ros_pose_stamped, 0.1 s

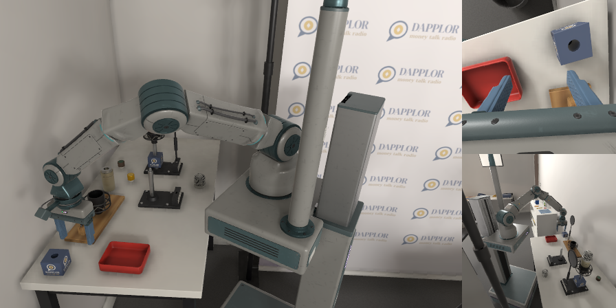R 483 404 108, 0 1 -100, 96 29 0, 78. Base. Camera -245 837 786, 42 -78 -47, -87 -50 4
pose: {position: {x: 0.4830, y: 0.4043, z: 0.1081}, orientation: {x: -0.594, y: -0.804, z: -0.002, w: 0.004}}
gripper: {position: 0.0780}
base: {forward: 0.0000, left: 0.0000, turn_left: 0.000}

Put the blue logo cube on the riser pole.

pose: {position: {x: 0.5094, y: 0.4391, z: 0.0908}, orientation: {x: -0.522, y: -0.853, z: -0.006, w: 0.001}}
